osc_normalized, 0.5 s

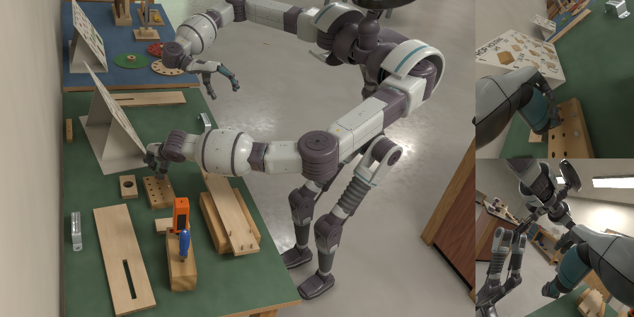R 454 -328 1036, -39 51 -77, -44 63 64, 96, tips 21 0 153, 29 117 155, 6 117 154. L 824 -157 851, 15 -10 -98, -5 99 -10, 3, tips 24 -41 133, 27 -75 135, 9 -55 92. Base. Camera 1323 1001 1888, -48 -64 -60, -85 51 13

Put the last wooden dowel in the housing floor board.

[0.000, 0.000, 0.000, 0.000, 0.000, 0.000, -0.63, 0.000, 0.000, 0.000, 0.000, 0.000, 0.000, 0.000, 0.000, 0.000, 0.003, 0.002, -0.042, 0.000, 0.000, 0.000, 0.94, 0.000, 0.000, 0.000, 0.000, 0.000, 0.000, 0.000, 0.000, 0.000, 0.000, 0.000, 0.000]
